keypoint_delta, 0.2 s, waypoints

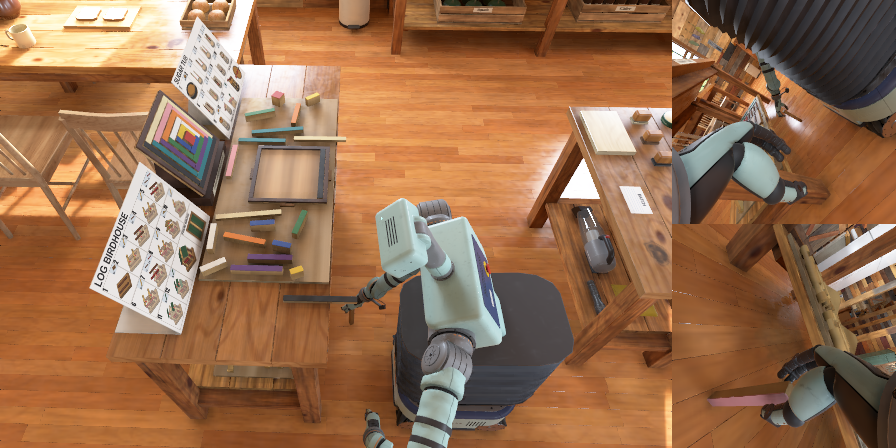R 58 1885 937, -10 96 24, -92 0 -39, 38, tips 13 14 105, 18 65 105, 3 65 105. L 99 1604 373, -14 99 4, -2 4 -100, 39, tips 12 -13 104, 18 -65 106, 3 -65 106. Base. Camera 2048, -1 80 60, 100 1 0

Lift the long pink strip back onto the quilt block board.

R500502500500500500500500500t500499500i500500500m500500500 L498499501504500503504501494t500499500 B500501500
